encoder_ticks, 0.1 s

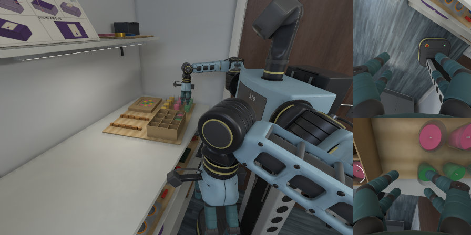R joints 82 118 -85 120 -87 87 -68, 273 -506 111, 0 1 -100, -33 -94 -1, 44, tips 19 -30 131, 19 30 131, -19 30 131, -19 -30 131. L joints 122 89 -101 131 -76 105 -47, 331 330 209, 0 0 -100, 0 -100 0, 76, tips 19 46 131, 19 -46 131, -19 -46 131, -19 46 131. Torso joints 703. Base. Camera 423 534 555, -7 -87 -48, -100 8 1
2981,3392,1086,3418,1056,3033,1269,44,19,-30,131,19,30,131,-19,30,131,-19,-30,131,3433,3066,898,3534,1186,3247,1514,76,19,46,131,19,-46,131,-19,-46,131,-19,46,131,703,0,0,2048

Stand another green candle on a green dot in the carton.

2973,3418,1079,3371,1055,3023,1195,44,19,-30,131,19,30,131,-19,30,131,-19,-30,131,3433,3065,898,3534,1186,3246,1514,76,19,46,131,19,-46,131,-19,-47,132,-19,47,131,702,0,0,2048
